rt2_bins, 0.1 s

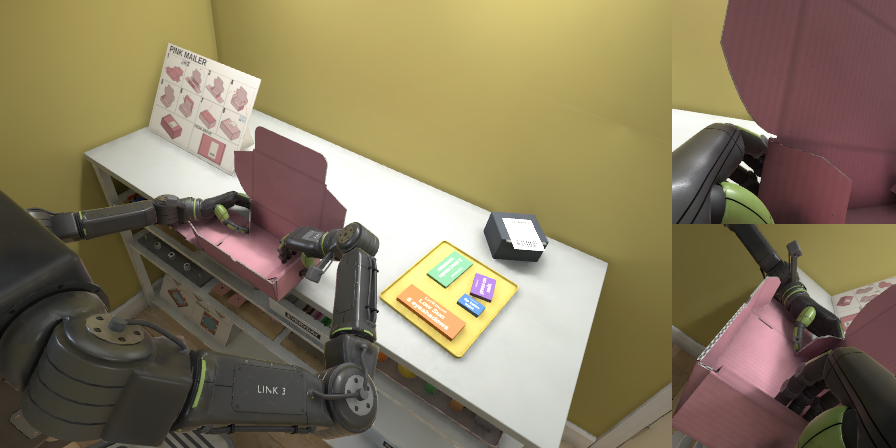R 485 -104 866, 2 26 -97, 2 97 26, 37, tips 15 20 124, 21 72 125, 4 72 125, -13 71 122, -28 68 109. L 550 96 844, 19 -89 -41, -88 3 -47, 47, tips 20 -16 124, 20 -78 125, 4 -78 125, -12 -73 122, -28 -75 109. Base. Camera 6 -512 1565, 63 40 -67, 58 -81 7

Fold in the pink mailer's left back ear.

0 128 128 127 126 128 127 198 128 128 128 128 128 128 128 128 128 128 128 128 128 128 128 128 128 128 128 128 128 124 128 128 128 128 128 128 128 128 128 128 128 128 128 128 128 128 128 128
